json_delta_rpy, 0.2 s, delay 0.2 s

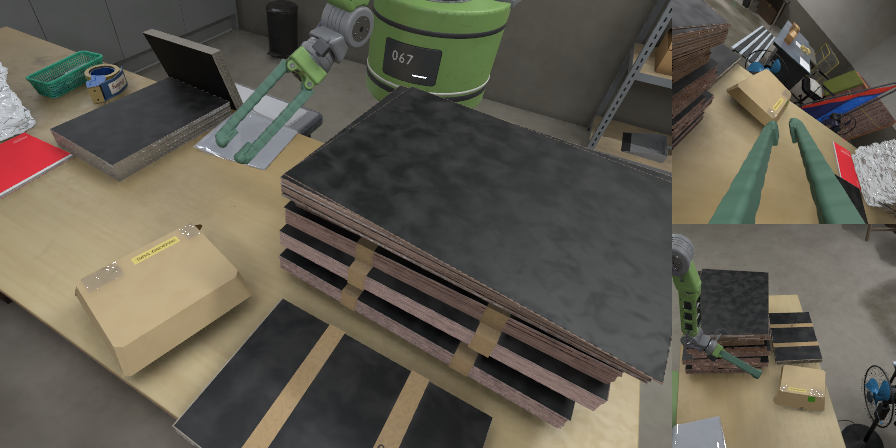R 689 -147 200, 81 -27 -52, 21 -70 69, 22. Camera 1159 320 641, -63 -33 -71, -50 87 4

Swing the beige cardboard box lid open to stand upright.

{"arm": {"position": {"x": 9.9, "y": -1.9, "z": -40.9}, "rotation": {"roll": 6.5, "pitch": -7.1, "yaw": -4.5}}}
